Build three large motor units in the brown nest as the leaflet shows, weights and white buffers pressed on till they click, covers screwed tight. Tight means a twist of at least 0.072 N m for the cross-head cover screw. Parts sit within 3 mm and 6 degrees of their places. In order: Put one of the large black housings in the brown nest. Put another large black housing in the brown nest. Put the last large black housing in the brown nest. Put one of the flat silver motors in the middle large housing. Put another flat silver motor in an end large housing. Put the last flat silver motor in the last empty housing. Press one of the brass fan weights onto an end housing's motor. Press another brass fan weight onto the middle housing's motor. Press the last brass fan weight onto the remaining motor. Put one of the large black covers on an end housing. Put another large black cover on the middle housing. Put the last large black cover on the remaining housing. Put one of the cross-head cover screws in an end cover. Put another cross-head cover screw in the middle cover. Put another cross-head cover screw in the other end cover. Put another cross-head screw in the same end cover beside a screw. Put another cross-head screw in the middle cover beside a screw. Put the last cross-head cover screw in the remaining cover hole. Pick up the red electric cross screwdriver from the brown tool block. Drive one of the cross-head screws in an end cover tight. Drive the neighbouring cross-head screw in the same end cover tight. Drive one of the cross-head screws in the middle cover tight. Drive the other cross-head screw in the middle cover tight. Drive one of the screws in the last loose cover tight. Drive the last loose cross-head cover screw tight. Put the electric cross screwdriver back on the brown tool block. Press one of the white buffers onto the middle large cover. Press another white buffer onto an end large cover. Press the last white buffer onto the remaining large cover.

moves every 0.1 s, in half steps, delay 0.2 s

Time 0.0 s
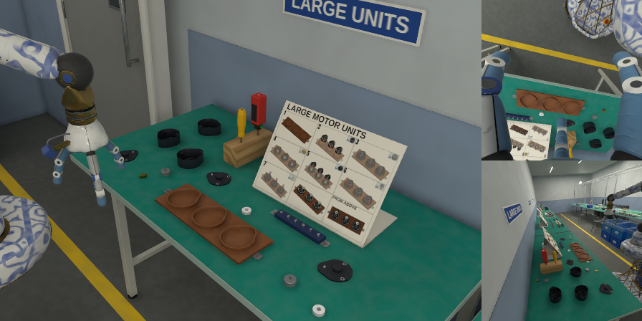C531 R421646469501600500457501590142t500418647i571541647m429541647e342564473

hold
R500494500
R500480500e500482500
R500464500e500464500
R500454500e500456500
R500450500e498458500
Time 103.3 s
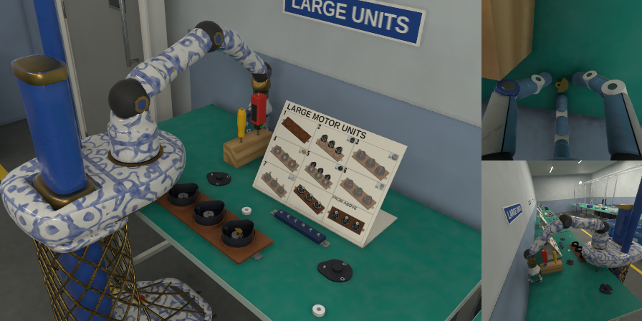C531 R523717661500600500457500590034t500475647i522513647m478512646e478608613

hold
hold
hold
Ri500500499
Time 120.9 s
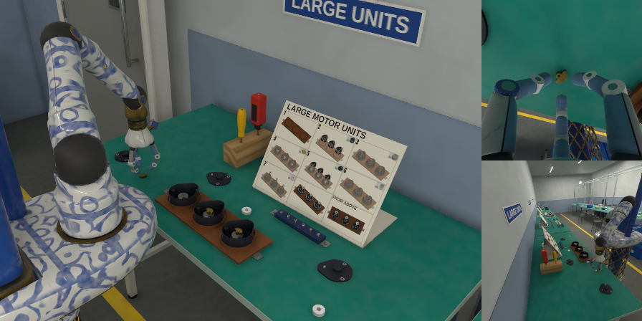C531 R422710587500600500557500418034t500475647i521512646m478512647e392590538

R500526498500512500500
R500516498
hold
hold
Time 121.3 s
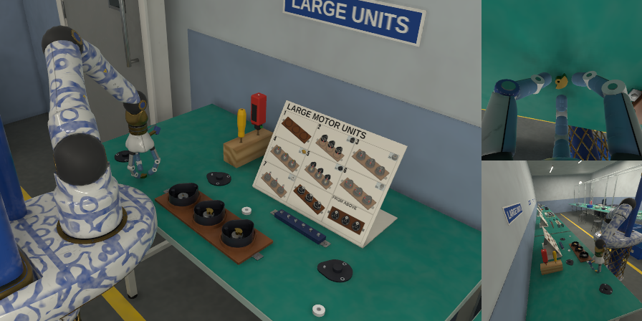C531 R422715587500600500549500413034t500475647i521512646m478512647e391593540

hold
R500504500
R500508500
R500512500
R500512500
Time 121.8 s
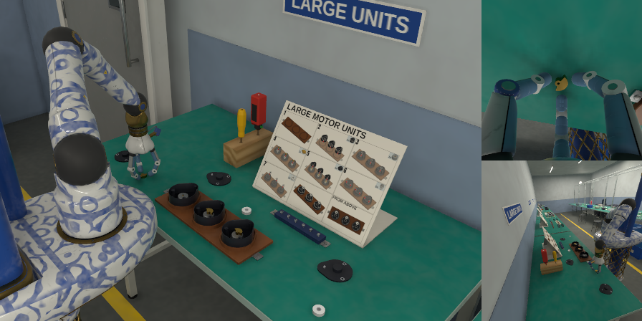C531 R422716587500600500548500413034t500475647i521512646m478512647e392594540

R500500500
hold
hold
hold
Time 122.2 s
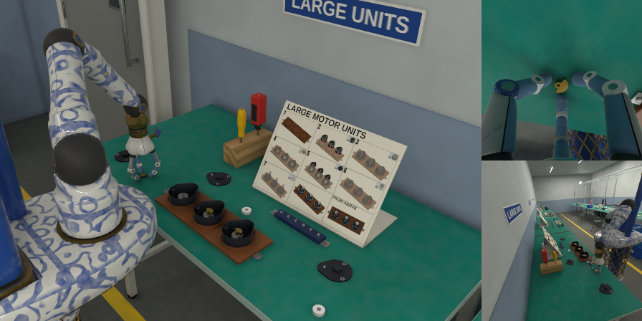C531 R422717587500600500548500413034t500475647i521512646m478512646e392594541

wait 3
Rt500503500i498499500m503499500
Rt500505500i496498500m505498500
Rt500505500
Rt500505500i496498500m505497500
Rt500505500i496498500m504497500
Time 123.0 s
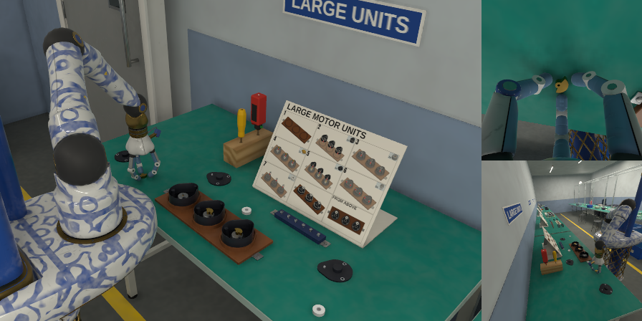C531 R422717587500600500549500413032t500476647i521512646m479512647e392594541

Rt500505500i496498500m504497500
Rt500505500i496497500m505497500
Rt500501499i499499499m502499499
Rt500504498i495497498m506497497
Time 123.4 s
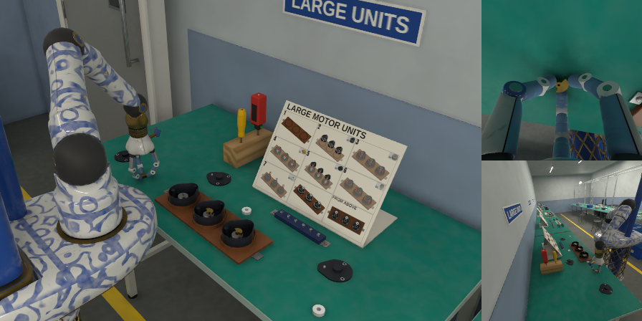C531 R422717587500600500549500413019t500483647i516510647m485509647e392594541

Ri495497497
hold
Rt500504498m504497498
hold
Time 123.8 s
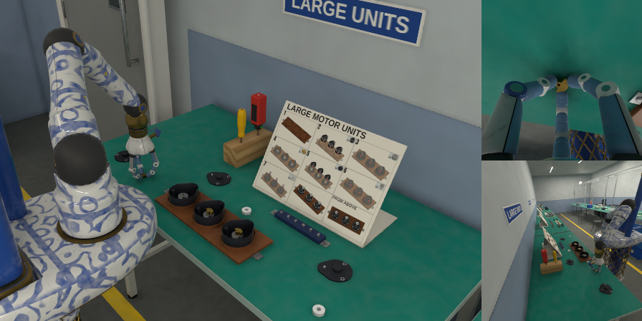C531 R422717587500600500549500413017t500483647i515509646m486509647e392594541

hold
R502486498500494500500
R508472492500484500500
R525468477500464500500
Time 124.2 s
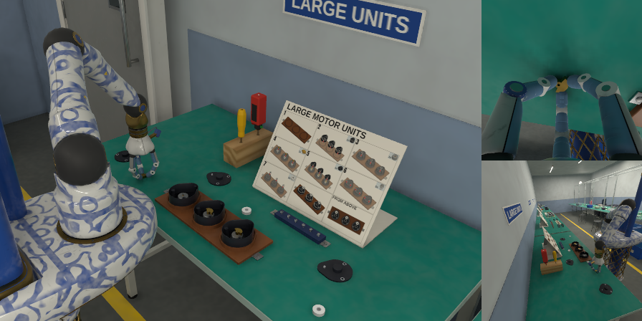C531 R422717587500600500549500413017t500484646i515509646m486508647e392594541

R542470462500444500500
R557472449500430500500
R565472443500426500500
R567474439500424500500
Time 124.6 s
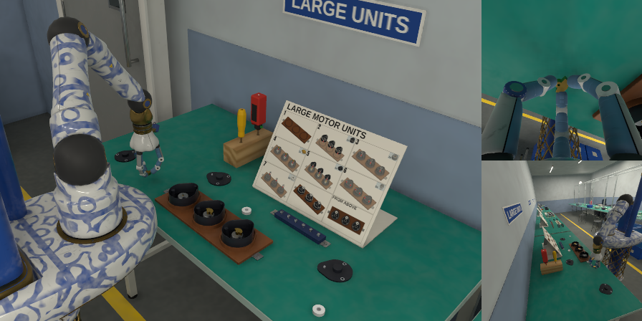C531 R427711582500600500569500428017t500484646i515509646m486508647e397587538

R567474439500424500500
R567474439498424500500
R567476439498424500500
R565478441498424500500
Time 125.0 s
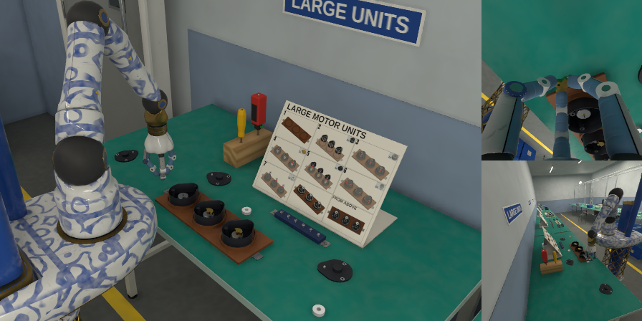C531 R441705570500600501597500476017t500484646i515509646m486508647e412576532

R563480443498424500500
R555492449498426500500
R544506458500432500500
R527518475500450502500
